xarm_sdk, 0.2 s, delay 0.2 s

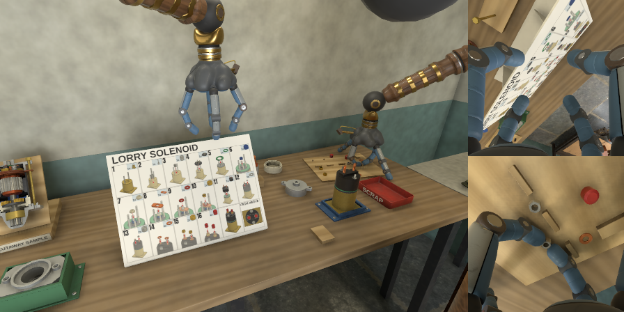R 622 -298 10, 0 0 -100, 1 -100 0, 12, tips 0 -15 163, 143 0 161, 0 16 163, -146 0 158. L 505 384 319, 0 0 -100, -17 -99 0, 83, tips 0 51 179, 52 0 179, 0 -51 178, -52 0 179. Base. Camera -191 553 569, 86 -28 -43, -32 -95 -3
right.set_servo_cartesian([621.6, -298.0, 10.2, 180.0, 0.0, 0.4])
right.set_gripper_position(51)
right.move_thumb(0.0, -15.4, 163.1)
right.move_index(142.6, -0.2, 160.6)
right.move_middle(-0.1, 16.0, 162.9)
right.move_ring(-145.8, 0.3, 157.8)
left.set_servo_cartesian([504.5, 383.8, 319.1, -179.9, 0.0, -9.6])
left.set_gripper_position(361)
left.move_thumb(0.0, 51.4, 179.2)
left.move_index(51.7, 0.2, 178.8)
left.move_middle(0.2, -51.3, 178.4)
left.move_ring(-51.6, 0.3, 179.0)
base.move(0.0, 0.0, 0.0)

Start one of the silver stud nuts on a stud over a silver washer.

right.set_gripper_position(0)
right.move_thumb(0.0, -12.3, 159.8)
right.move_index(140.6, -0.2, 162.7)
right.move_middle(-0.3, 10.3, 158.8)
right.move_ring(-139.8, 0.3, 162.8)
left.set_servo_cartesian([504.7, 383.6, 319.1, -179.9, 0.0, -9.6])
left.set_gripper_position(362)
left.move_index(51.2, 0.2, 178.7)
left.move_middle(0.2, -51.1, 178.4)
left.move_ring(-51.7, 0.3, 178.9)
base.move(0.1, -0.1, 0.0)
